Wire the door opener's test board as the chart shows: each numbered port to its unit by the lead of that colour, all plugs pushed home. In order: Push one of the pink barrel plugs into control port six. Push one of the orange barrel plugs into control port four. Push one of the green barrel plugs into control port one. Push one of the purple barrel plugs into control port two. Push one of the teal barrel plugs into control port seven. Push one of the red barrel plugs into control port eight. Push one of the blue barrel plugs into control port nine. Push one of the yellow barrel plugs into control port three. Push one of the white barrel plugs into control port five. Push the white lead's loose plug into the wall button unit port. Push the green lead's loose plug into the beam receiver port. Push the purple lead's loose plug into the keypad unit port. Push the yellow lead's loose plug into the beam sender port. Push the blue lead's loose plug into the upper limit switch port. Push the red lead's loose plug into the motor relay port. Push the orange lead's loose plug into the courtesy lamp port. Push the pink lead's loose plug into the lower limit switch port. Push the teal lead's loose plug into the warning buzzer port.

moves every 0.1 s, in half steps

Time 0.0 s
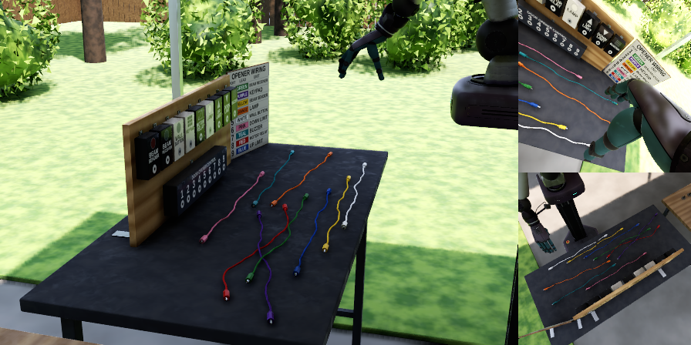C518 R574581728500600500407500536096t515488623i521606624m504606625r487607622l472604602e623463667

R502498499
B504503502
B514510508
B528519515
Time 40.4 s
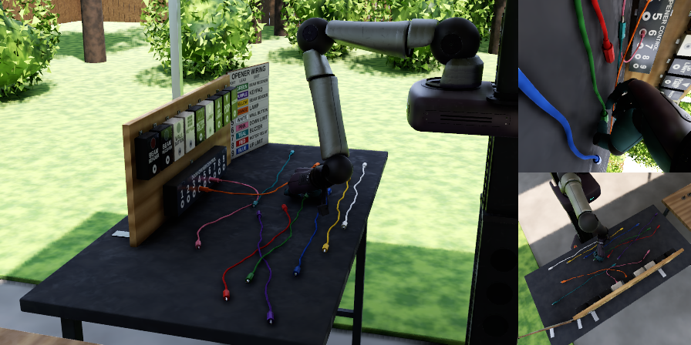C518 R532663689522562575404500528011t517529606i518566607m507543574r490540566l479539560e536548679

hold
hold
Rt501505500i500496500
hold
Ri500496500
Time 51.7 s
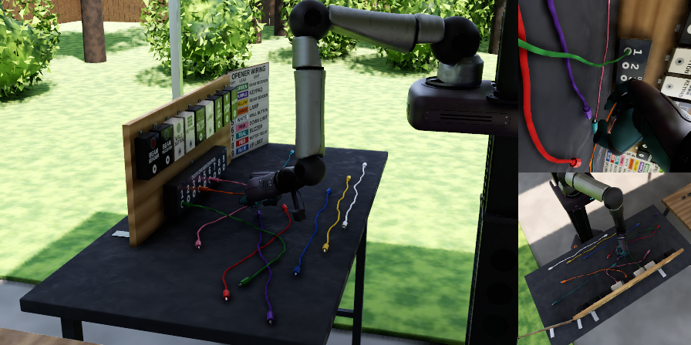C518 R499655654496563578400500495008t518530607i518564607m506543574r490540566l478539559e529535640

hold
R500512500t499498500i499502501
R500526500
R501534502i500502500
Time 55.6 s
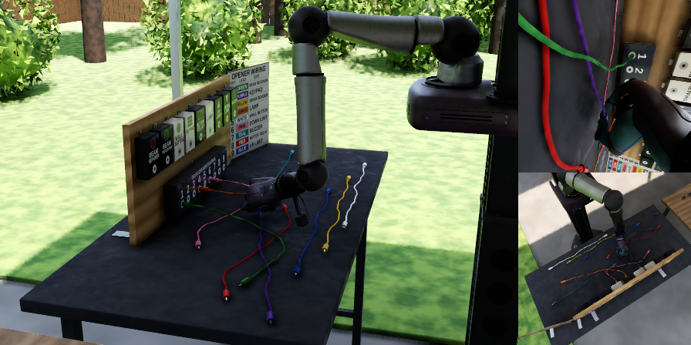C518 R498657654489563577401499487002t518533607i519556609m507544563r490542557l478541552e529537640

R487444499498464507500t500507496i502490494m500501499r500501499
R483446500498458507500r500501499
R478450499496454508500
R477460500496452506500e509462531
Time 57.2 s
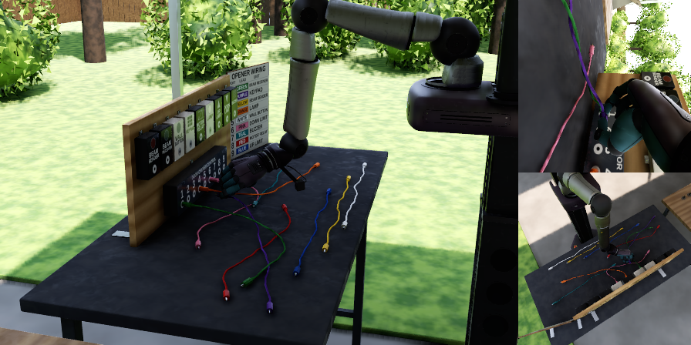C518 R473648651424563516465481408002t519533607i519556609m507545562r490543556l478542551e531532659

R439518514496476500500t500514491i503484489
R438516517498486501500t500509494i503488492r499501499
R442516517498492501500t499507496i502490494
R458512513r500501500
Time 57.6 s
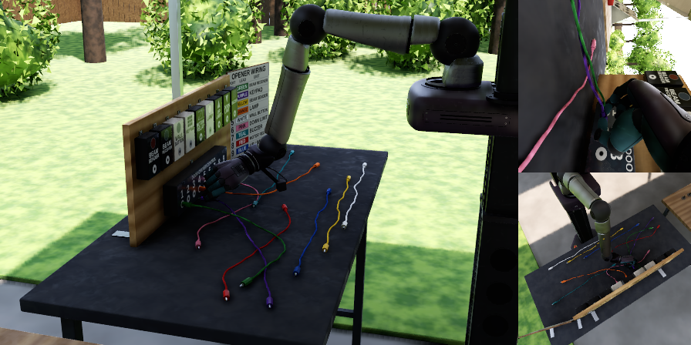C518 R462652653423563506476479405002t519533607i518556609m507545562r490543555l478542551e531539662

R477504508
R492500503500498500500
hold
hold
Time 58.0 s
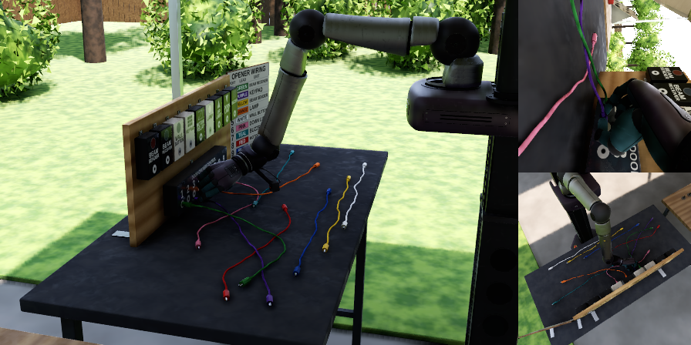C518 R459653654423563505477479405002t518533607i518556609m507545562r490544556l478542551e531541662

hold
hold
hold
R498498501499498498500
R494496502499494496500
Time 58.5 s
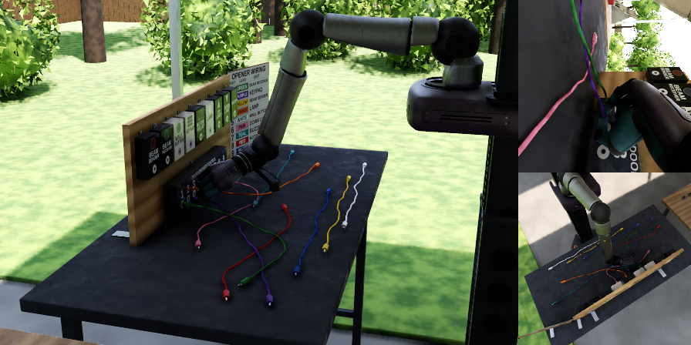C518 R459653654423564504477479405003t518533607i518556609m507545562r490544556l478542551e530541662

R491496503
R491496503
R491498503
R491498503
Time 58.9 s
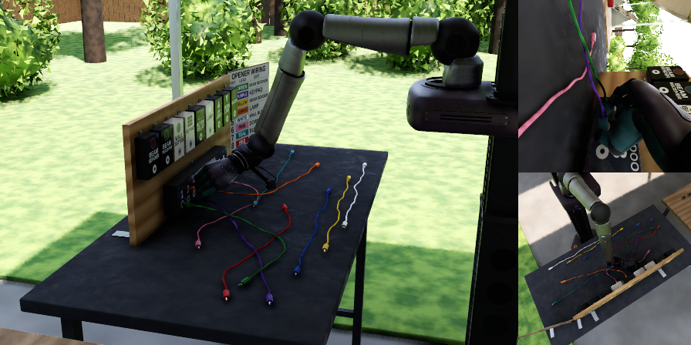C518 R457652654424565502479479404002t518533607i518556609m507545562r490544556l478542551e530542662

R493498505
R492498503t500510494i503488492
R491498503t500511493i503487491
R491498503t500513492i503485490
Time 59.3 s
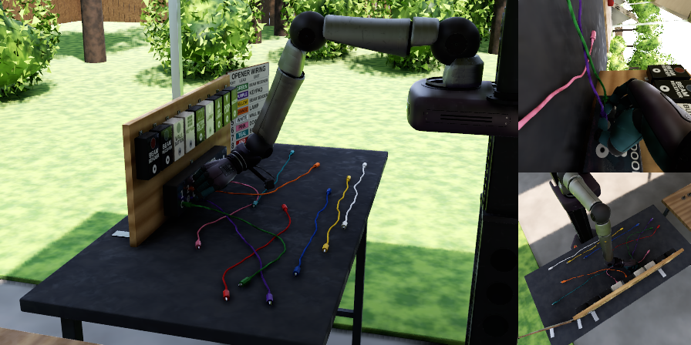C518 R456652655424565502479479404003t519533607i518556608m507545562r490544556l478542551e530543662

R489496504t500515491i504484489
R489496504t500517490i504482488
R487496505t500518489i504481487
R485496506
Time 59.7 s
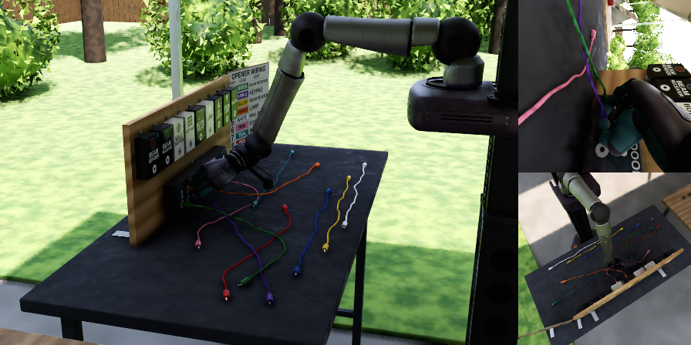C518 R455652655424565502479479404003t519533607i519556608m507545562r490544556l478542551e530543662

R483496506i504482487
R483496506
R485496506
R485496506
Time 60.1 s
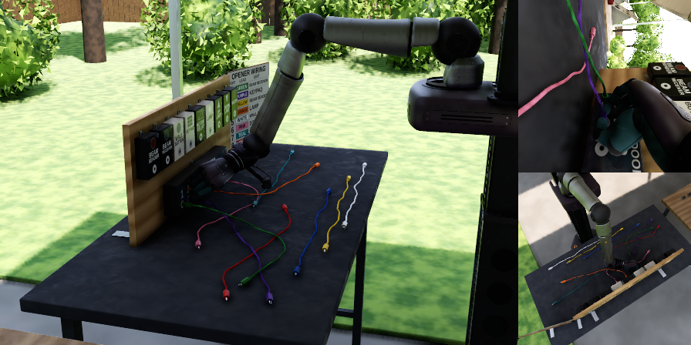C518 R454652655424565502479479404002t520533607i519556608m507545562r490544556l478542551e530544662

hold
hold
hold
R494498502t499509495i502490494
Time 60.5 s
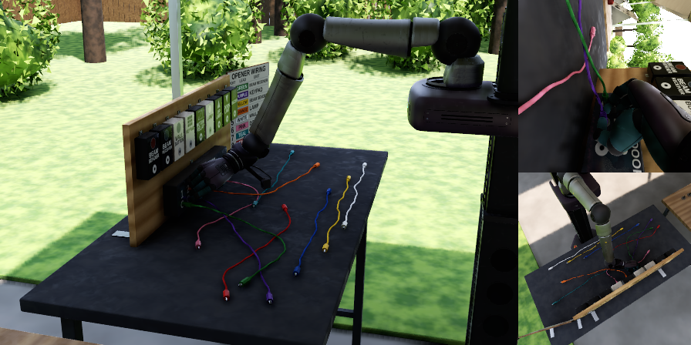C518 R454652656424565502479479404002t520533607i519556608m507545562r490544556l478542551e530544662

R500498500t500500501i500499500
R502498499t500498500i499502500
R504500499t500496500i499503500
hold
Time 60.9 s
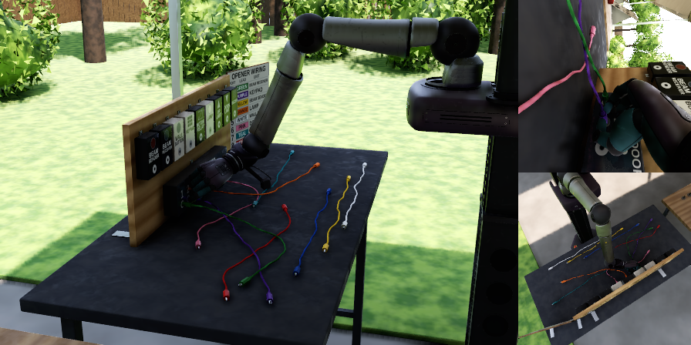C518 R453653656424565502479479404007t520530607i519558608m507545562r490544556l478542551e530544662

R508496499
R514482497t499502500i499503500m500499504r500498504l500499503
R522466496499500498500t498503500m500499506
R537454495498504494500m500500506r500498507l501498506
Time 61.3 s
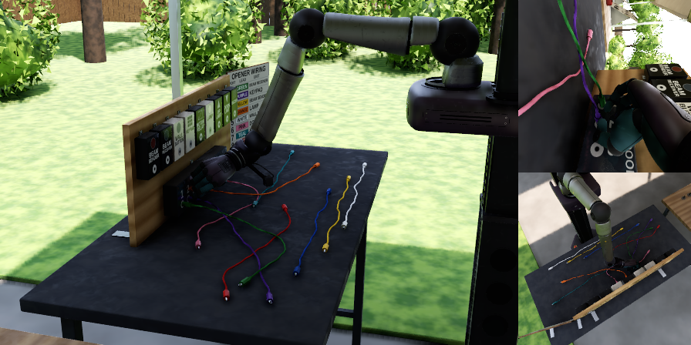C518 R456649655424565502479479404006t519532607i518561608m507544567r490542559l478541554e530541662

R547452495498510490500m500500506r500500504l500499503
R548460502497520482500m500500505r500500504l500500503
R541472506497528474500m500499504l500500502
R536482512494534468500m500499503r500500502
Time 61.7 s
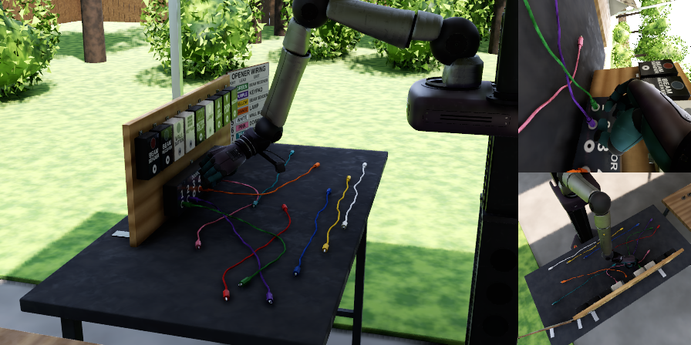C518 R464643655433574510465481408006t518532607i518562608m507544573r490541564l478540558e532528660

R532488512493532469500
R522492509494524479500r500499501l501500501
R513496506r500499501
hold
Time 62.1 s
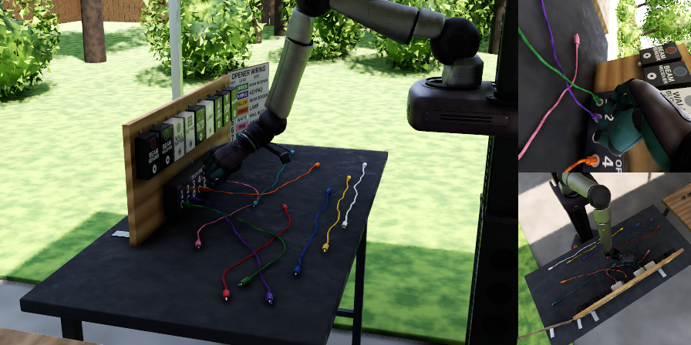C518 R467643657444581516451483414005t518532607i518562608m507543574r490540565l479540559e533521658

Rr500500501l500499501
R503498501
R504496500499502498500t499494500i499506500
R513494506495512491500t498485501i498517500
R523492511490522480500t497482509i497525513
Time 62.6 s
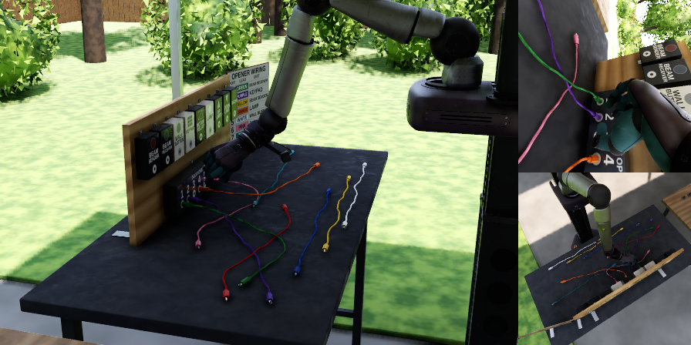C518 R469642657447583516447483417021t517522608i516573609m507543574r490541566l479539560e534520658

R530492517487532475500t498479516i498521517
R530490519485534471500t500481515
R531494520483536472500t502487508i501505504
R529492521481536473500t500495502i500503501
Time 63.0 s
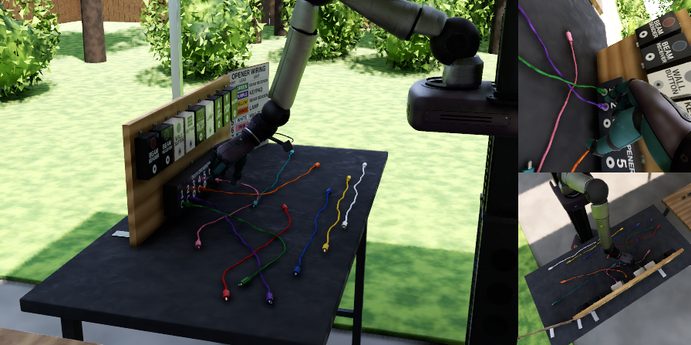C518 R474642660465592517429486431052t517501624i515591625m507543574r490541566l479539560e536515659

R530494523480536475500t500499500i500503500
R530494523478536476500
R532496522477536479500t499499500
R530494523475536479500
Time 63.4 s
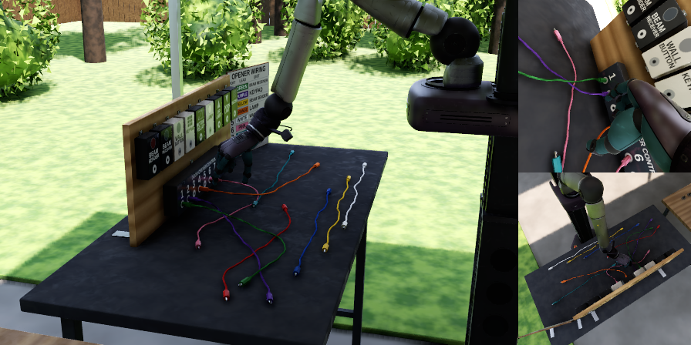C518 R480641664482598510414489450053t516500624i515593625m507543574r490541566l479539560e539511663

R532494522474536482500
R532496524474536482500
R532496524473536484500
R531496525472536487500
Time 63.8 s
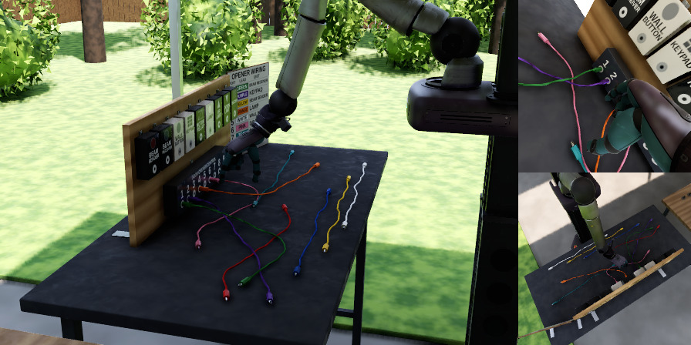C518 R486641667493600497404492472053t515500624i515593625m507543574r490541566l479539560e542508671

R532496522470536488500
R534498524471536490500
R534498524471536491500
R532500524470536494500
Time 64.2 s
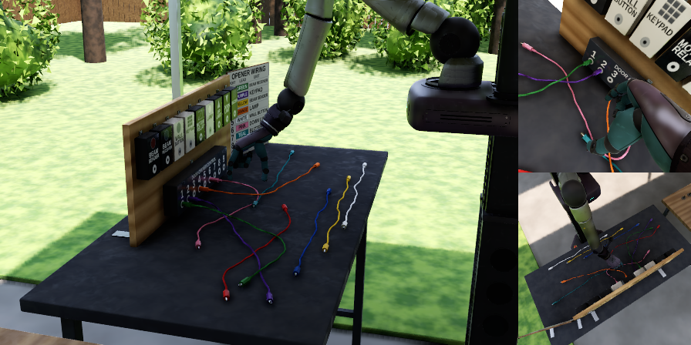C518 R491640671496598480400495494053t515500624i515593625m507543574r490541566l479539560e546508680

R531506520468536495500
R528518519469536497500
R523538515470534498500
R515556512472534500500
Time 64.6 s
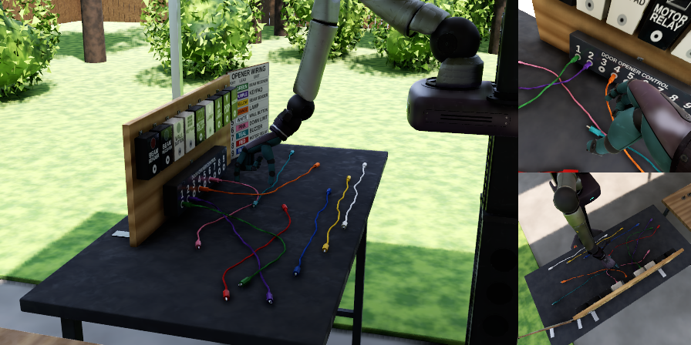C518 R495644673492593463401498517053t515500624i515593625m507543574r490541566l479539560e549512688

R509560507477528500500
R505550502483522500500
R504530499490512502500
R502514499
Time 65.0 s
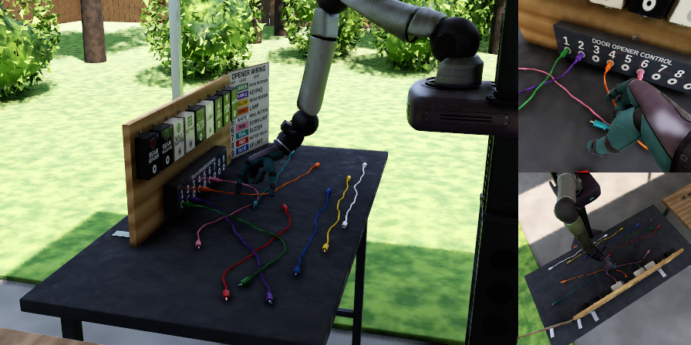C518 R496652673487589455404500528053t515500624i515593625m507543574r490541566l479539560e549522694

hold
hold
hold
R516500496497500492500
R530502493495500487500
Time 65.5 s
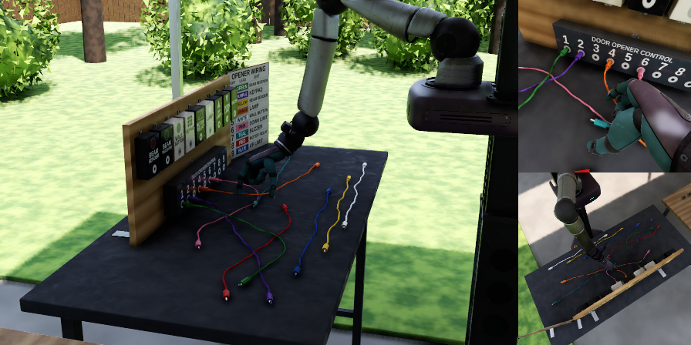C518 R497653673488588455404502529053t515500624i515593625m507543574r490541566l479539560e549523694

R541506491495500481500
R543510490495498481500
R533516490496498484500
R523522494
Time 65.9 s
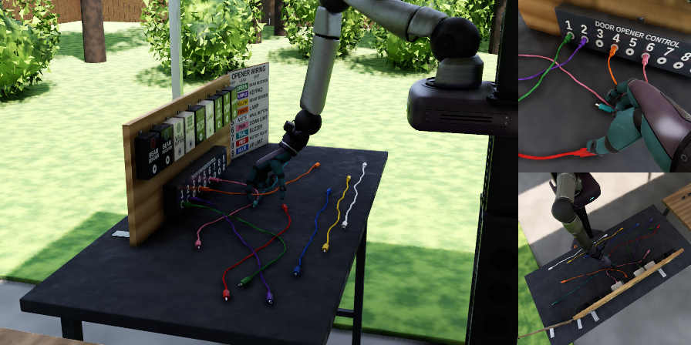C518 R503655672498588452405513528053t515500624i515593625m507543574r490541566l479539560e550521696

R515522494499500496500
R514518497
R500512500
R487508505
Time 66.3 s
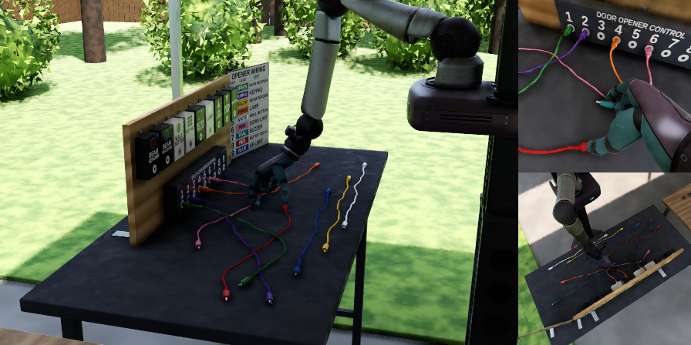C518 R505658671499588452405514528053t515500624i515592625m507543574r490541566l479539560e549524696

R469504509e496510500
R461502510
R455502512i499505500
R457502512
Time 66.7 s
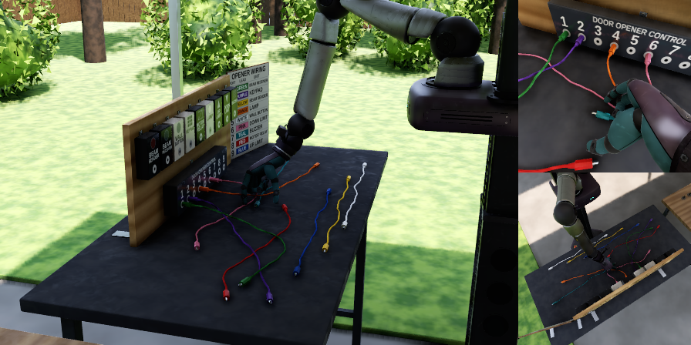C518 R498658673498588452405513528051t515500624i516589626m507543574r490541566l479539560e549526696

R471500509501500504500i499507499
R486498503503500509500i499509499
R497496499503500514500i499509498
R504494499504500516500i499506499
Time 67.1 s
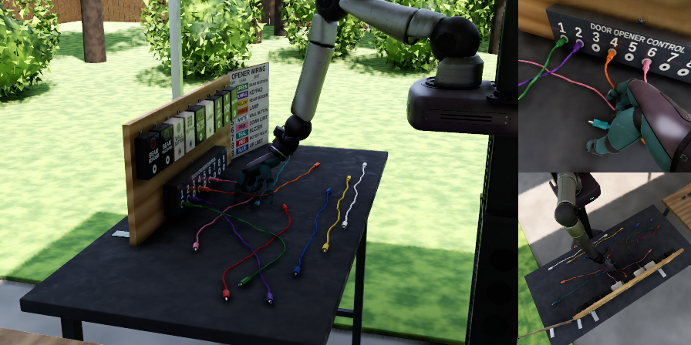C518 R495658674494588453404508528055t515500624i515597625m507543574r490541566l479539560e549527696

R506492500504500516500i500501499
R506492498505500513500i500497500
R504494499i500496501
hold
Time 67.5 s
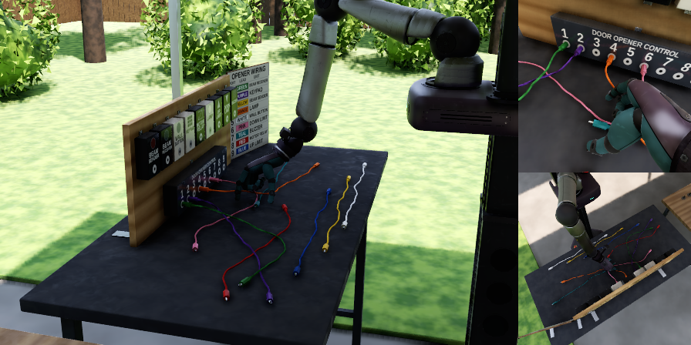C518 R495657674488588455404501528054t515500624i515594625m507543574r490541566l479539560e548527695

R503498501501502502500
hold
hold
hold
Rt500503500i500496499
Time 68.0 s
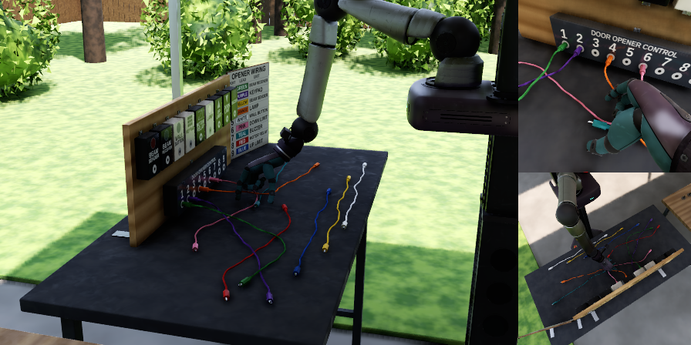C518 R495657674487588455404500529053t515500624i515593626m507543574r490541566l479539560e548527695

Rt500509495i500490489
Rt500512487i500489487
Rt501512483i501490484
Rt501509487i502490491
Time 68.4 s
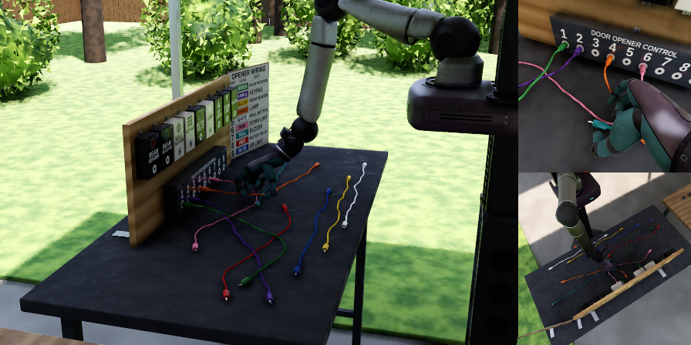C518 R495657674487588455404500529031t516515610i516578610m507543574r490541566l479539560e548527695

Rt501512494i502490496
Rt501510498i501491499
Rt501509499
Rt500504500
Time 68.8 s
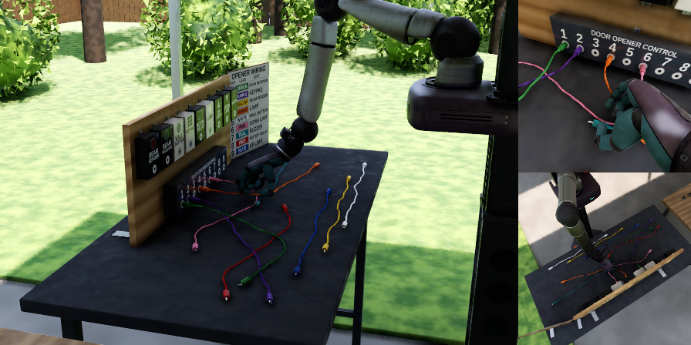C518 R495657674487588455404500529015t517526606i517568608m507543574r490541566l479539560e548527695

Rt500498499i501496498m500500499r500500499l500500499
Rt500498500i500498500m499500500r500499500l501500500
Rt500501500
Rt501503500i500500501m500500501
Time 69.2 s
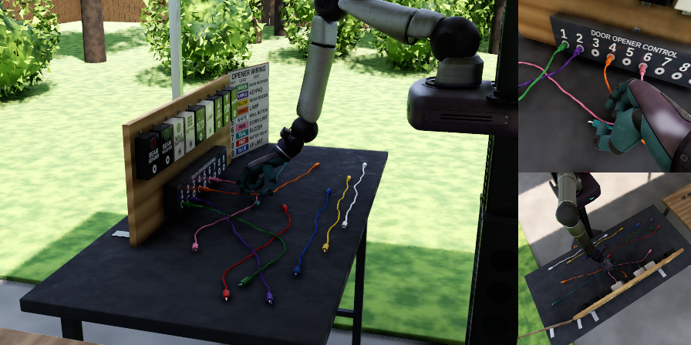C518 R495657674487588455404500529014t517526607i517566608m506543574r490540566l479539560e548527695

Rt501505498i501494498m500500499r500501499l500501499
Rt500502500i500499500m500501500r500501500l500501500
R509496497t500504499i501496499m500500499r500500499l500500499
R515496494t500499501i500503501m500500501r500500501l500500501
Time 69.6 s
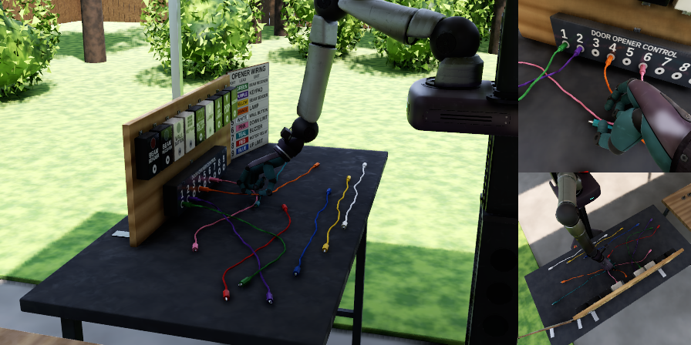C518 R496657674487588455404500529008t517530606i518563607m506543573r490540565l479539559e548527695

R516496496
hold
Ri499501500
hold
hold
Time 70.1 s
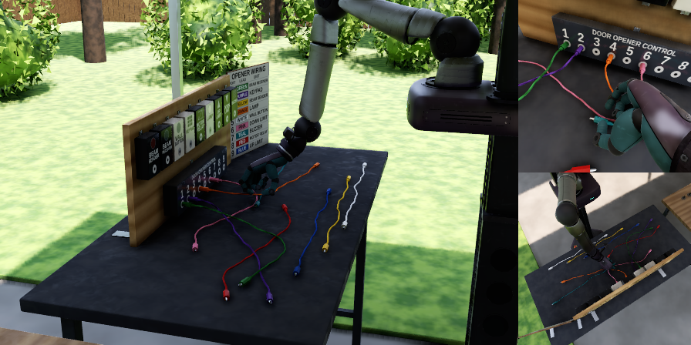C518 R497657673487588455404500529011t518528606i517566607m506543574r490540566l479539560e548526695

R501508497500494500500
R499520498500488500500
R500530500500486500500
R501532502500488500500
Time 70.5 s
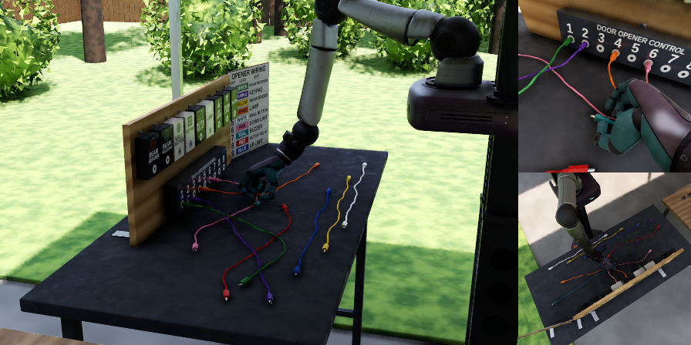C518 R497660673490588455403500522011t518528606i517566607m506543574r490540566l479539560e548529696

R503530501500492500500
R502526499
R502518499
R502510499
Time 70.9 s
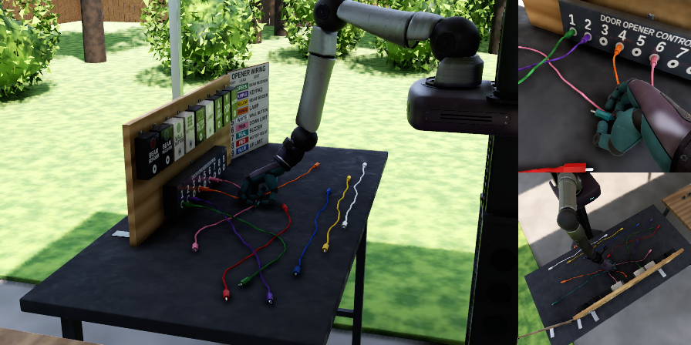C518 R497664673491588454402500520011t518528606i517566607m506543574r490540566l479539560e548534697

hold
Rr499500500
hold
Rt500505500i501495500
hold
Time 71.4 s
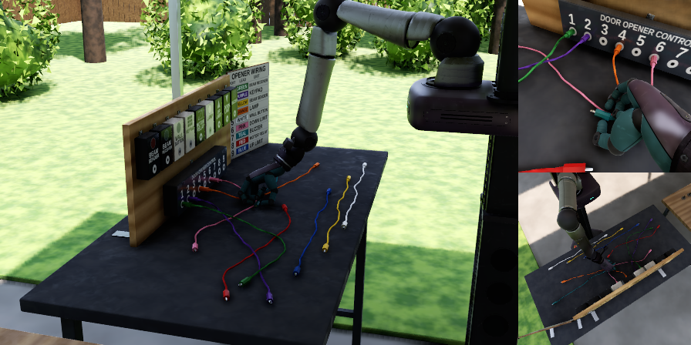C518 R497664673491589455402500520008t518530606i518564607m506543574r490540566l479539560e547534697

hold
Ri500496500
Ri500496500
Rt499502500i500496500
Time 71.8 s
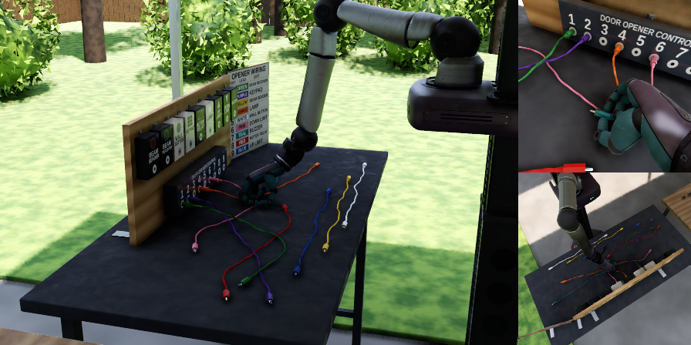C518 R497664673491589455402500520003t518533606i518559608m506543574r490540566l479539560e547534697

Rt499497500i500495500
hold
Ri501495500
Ri501495500
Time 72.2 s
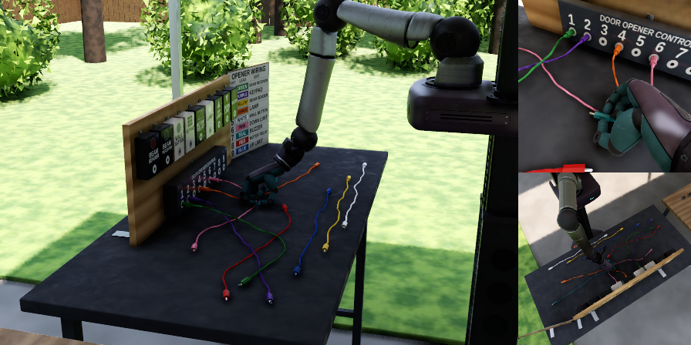C518 R497664674490589455402500520004t518530606i519556608m506543574r489540566l479539560e547534697

Ri501495500r501500500
Ri501495499
Rt500504499i500496498
Rt501512495i502490493m500500497r500500497l500500498
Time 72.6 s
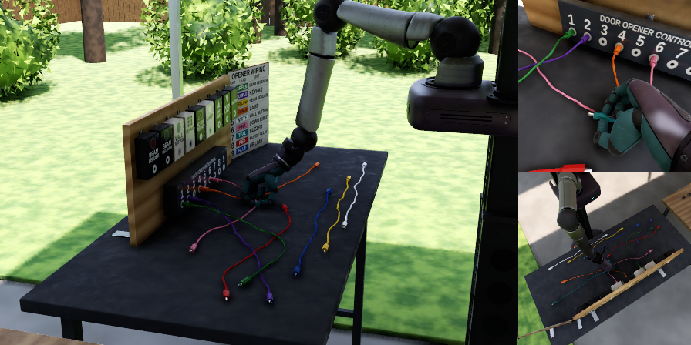C518 R497664673491589455402500520003t518531606i519554608m506543574r490540566l479539560e548534697

Rt502518492i503484489
Rt501519490i504482487m500500497r500500497l501500497
Rt501518490m500500497r500500497
Ri504481487m500500497r500500497l501501498
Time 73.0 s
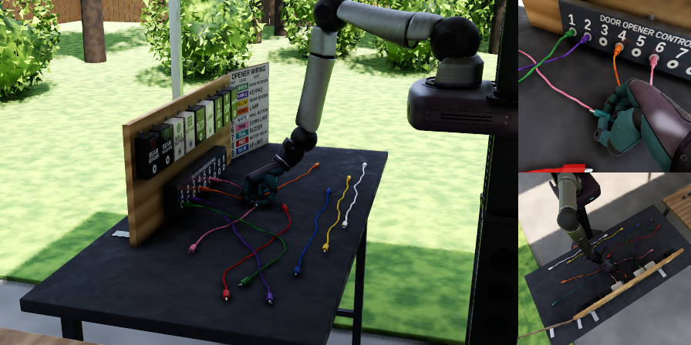C518 R497664673491589455402500520000t519534606i519554608m506543570r490540563l479540557e548534697

Rm500500497r500500497l500500498
Rt501518490m500500497r500500497l500500498
hold
Rm500500497r500501497l500501498
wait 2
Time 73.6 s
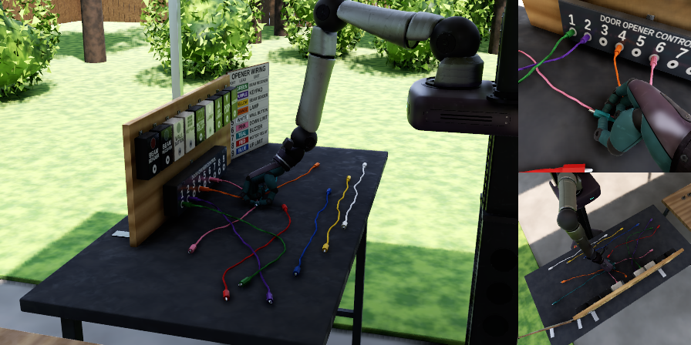C518 R497664673491589454402500520000t519534606i519554608m506544565r490541559l479541553e548534697

R506492498499504498500m500501498r500501497l500501498
R506476498499510498500
R504462500499518496500
R501456504499522496500t501516491i504482488m500501499r500501499l500500499
